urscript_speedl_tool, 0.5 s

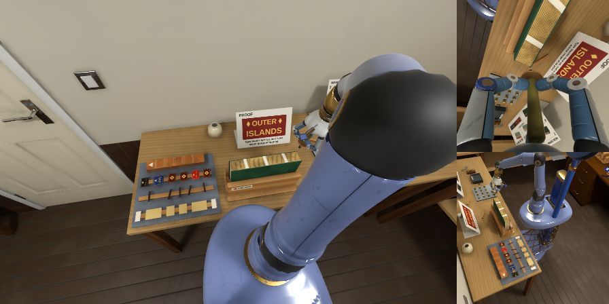R 279 502 421, -7 98 19, -16 -20 97, 11, tips 0 -14 132, 11 6 132, -11 6 132. Base. Head -10 54. Camera 1596, 0 81 59, 100 0 0

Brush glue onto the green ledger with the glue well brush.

speedl(in_tool([-0.004, -0.008, 0.011, 0.02, 0.00, 0.00]), a=5)
rq_move(255)
set_thumb([0.000, 0.000, 0.000])
set_index([0.000, 0.000, 0.000])
set_middle([0.000, 0.000, 0.000])
set_base([0.000, 0.000, 0.000])
set_head([0.00, 0.00])
